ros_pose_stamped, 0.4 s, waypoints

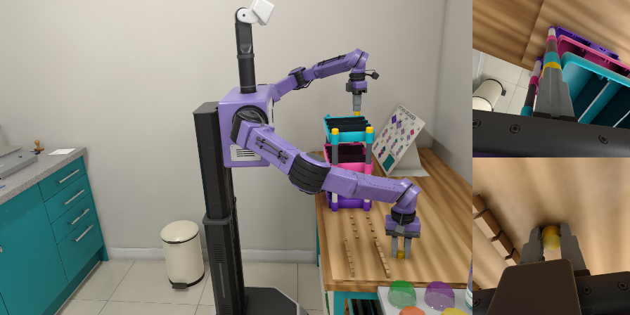R 538 -326 844, 0 0 -100, 99 -16 0, 24. L 489 258 1184, 0 0 -100, 24 -97 0, 0. Base. Camera 232 -1342 1550, -17 93 -33, 98 15 -9
right_pose: {position: {x: 0.5383, y: -0.3264, z: 0.8442}, orientation: {x: 0.762, y: 0.647, z: 0.001, w: 0.002}}
right_gripper: {position: 0.0241}
left_pose: {position: {x: 0.4893, y: 0.2582, z: 1.1843}, orientation: {x: 0.993, y: 0.120, z: 0.002, w: 0.000}}
left_gripper: {position: 0.0000}
base: {forward: 0.0000, left: 0.0000, turn_left: 0.000}

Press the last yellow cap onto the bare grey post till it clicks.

right_pose: {position: {x: 0.5385, y: -0.3253, z: 0.8780}, orientation: {x: 0.762, y: 0.647, z: 0.001, w: 0.000}}
right_gripper: {position: 0.0010}
left_pose: {position: {x: 0.4672, y: 0.3033, z: 1.2120}, orientation: {x: 0.993, y: 0.117, z: 0.003, w: 0.001}}
left_gripper: {position: 0.0400}
